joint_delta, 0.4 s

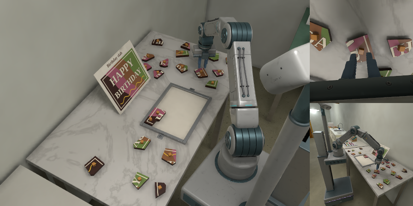R joints 49 48 7 78 -7 54 10, 496 -432 62, 0 0 -100, -77 -64 0, 19. Torso joints 541. Base. Camera -106 705 1124, 43 -53 -73, -78 -63 0

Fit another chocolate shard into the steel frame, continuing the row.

R472524454503540470651500
